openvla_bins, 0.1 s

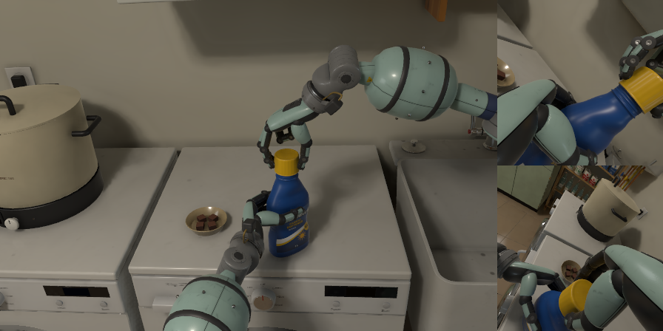R 74 -8 921, 7 85 52, -94 -12 31, 41, tips 16 18 124, 24 73 125, 7 75 125, -10 43 56. L 83 80 979, 85 -25 46, 52 40 -75, 49, tips 16 -14 125, 21 -77 125, 4 -77 125, -13 -77 122. Camera 687, -7 -86 -51

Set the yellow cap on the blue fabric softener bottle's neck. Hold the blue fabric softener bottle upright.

128 130 129 129 137 133 70 128 128 128 128 128 128 128 128 128 128 128 128 128 128 128 128 128 128 89 128 128 128 128 128 128 128 128 128 128 128 128
